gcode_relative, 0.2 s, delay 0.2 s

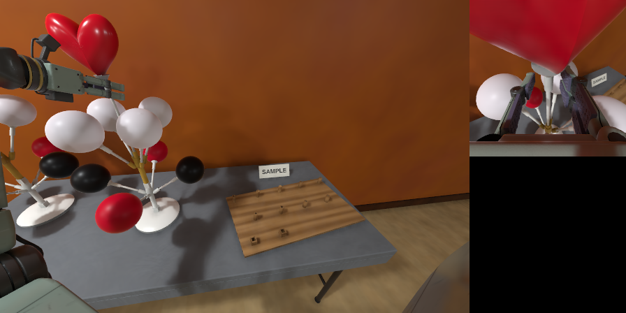R 851 28 564, 63 -70 -34, -74 -67 -2, 42. Base. Camera 234 -45 639, 74 -42 -52, -50 -87 0

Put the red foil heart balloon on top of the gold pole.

G91 G1 X-16.3 Y18.5 Z8.1 A0.0 B0.0 C0.0 S82.3
